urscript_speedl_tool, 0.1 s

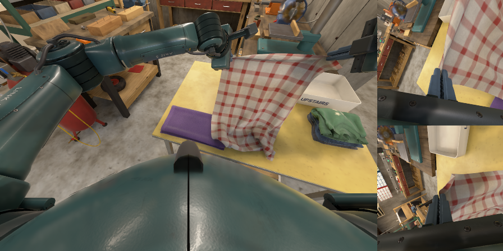R 430 187 389, 1 62 79, 1 79 -62, 2. L 150 238 479, 50 58 64, -1 75 -66, 3. Base. Head 0 54. Camera 1325, 0 81 58, 100 0 0

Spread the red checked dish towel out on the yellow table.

speedl(in_tool([0.029, 0.031, 0.144, -0.08, 0.15, 0.04]), a=5) # right
rq_move(255) # right
speedl(in_tool([-0.030, 0.016, 0.133, 0.05, -0.17, 0.20]), a=5) # left
rq_move(245) # left
set_base([0.000, 0.000, 0.00])
set_head([0.00, 0.00])
